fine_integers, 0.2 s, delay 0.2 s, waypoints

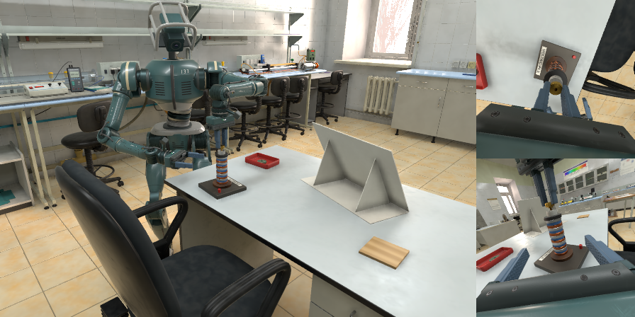R 492 96 113, 42 91 0, 91 -42 0, 110. L 542 202 199, 0 2 -100, 55 -83 -1, 22. Base. Camera 1824 99 618, -93 12 -35, 13 99 0
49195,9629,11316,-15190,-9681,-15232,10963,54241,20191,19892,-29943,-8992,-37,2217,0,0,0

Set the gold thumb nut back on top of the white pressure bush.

49240,9708,11305,-15198,-9621,-15298,10963,54226,20126,19611,-30070,-9004,-87,0,14,16,-3
